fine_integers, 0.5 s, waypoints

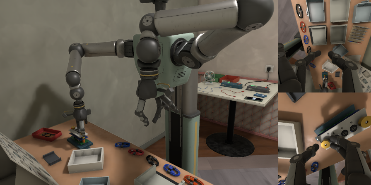R 462 -227 96, -1 0 -100, -35 -94 0, 30, tips 0 -24 145, 23 23 147, 0 23 146, -23 99 132. L 414 324 345, 1 1 -100, 100 0 1, 18, tips 0 18 145, 23 -103 129, 0 -17 147, -23 -103 129. Base. Camera 814 805 645, -57 -76 -30, -79 61 -5
46164,-22653,9621,-30902,5626,96,2983,0,-2449,14495,2303,2297,14650,0,2304,14650,-2303,9941,13211,41450,32362,34506,22161,22207,183,1792,0,1848,14456,2303,-10288,12870,0,-1714,14679,-2303,-10288,12871,0,0,0

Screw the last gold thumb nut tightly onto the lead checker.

46092,-22893,9364,-31442,-161,153,2850,0,-2263,14500,2303,2262,14657,0,2234,14640,-2303,10278,12871,41460,32345,34516,22161,22202,203,1830,0,1852,14449,2303,-10250,12829,0,-1776,14641,-2303,-10249,12829,-5,4,3
